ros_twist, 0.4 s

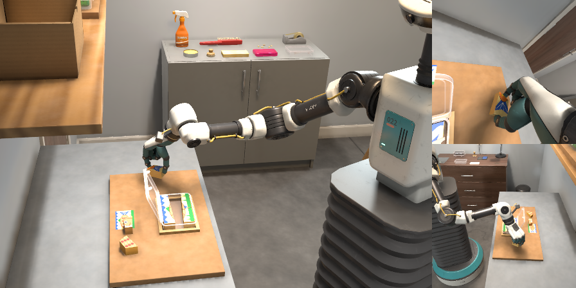R 428 -612 81, -3 5 -100, 47 -88 -6, 27, tips 15 18 124, 15 75 126, 6 44 67, -10 41 59, -21 40 54. Base. Camera 1057 676 952, -49 -73 -48, -84 54 4

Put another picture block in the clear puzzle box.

twist: {linear: {x: 0.001, y: 0.029, z: 0.017}, angular: {x: 0.00, y: -0.01, z: 0.73}}
gripper: {position: 0.012}
thumb: {thumb_x: 0.000, thumb_y: 0.000, thumb_z: 0.000}
index: {index_x: 0.000, index_y: 0.000, index_z: 0.000}
middle: {middle_x: 0.000, middle_y: 0.000, middle_z: 0.000}
ring: {ring_x: 0.000, ring_y: 0.000, ring_z: 0.000}
little: {little_x: 0.000, little_y: 0.000, little_z: 0.000}
cmd_vel: {linear: {x: 0.000, y: 0.000}, angular: {z: 0.000}}
